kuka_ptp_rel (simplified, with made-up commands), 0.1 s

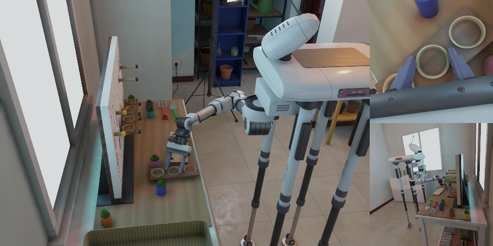R joints 94 78 -100 133 -85 54 -31, 612 -14 51, 29 60 -74, 90 -44 0, 57. Torso joints 618. Base. Camera 679 1201 1116, -8 -83 -55, -100 9 0

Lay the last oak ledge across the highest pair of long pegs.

PTP_REL {A1 -0.48, A2 1.06, A3 2.27, A4 0.34, A5 1.76, A6 0.73, A7 0.95}
GRIP(47.4)
